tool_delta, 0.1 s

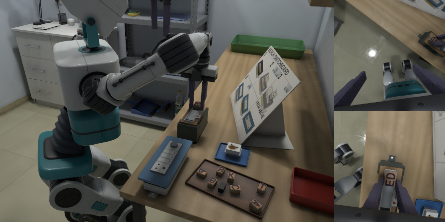R 121 498 936, 0 100 0, 93 1 -37, 33. L -27 256 1166, 0 100 0, 38 0 -93, 128. Base. Camera 595, 0 49 87, 100 -1 0

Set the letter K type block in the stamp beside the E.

R499500493500500500509 B500500500
